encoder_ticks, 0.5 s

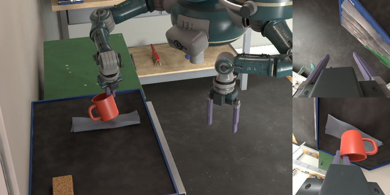R joints 73 40 -92 89 81 -106 -14, 285 -260 114, -36 -32 -88, 86 -48 -18, 8. L joints 63 57 -80 128 71 -89 70, 255 186 120, 0 0 -100, 0 -100 0, 80. Torso joints 767. Camera 1491 765 1036, -70 -50 -51, -56 83 -3
2879,2507,1006,3055,2973,843,1894,8,2767,2696,1134,3508,2852,1039,2849,80,767

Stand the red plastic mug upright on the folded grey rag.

2940,2373,800,3071,2932,854,2010,5,2766,2696,1133,3508,2851,1040,2848,80,767
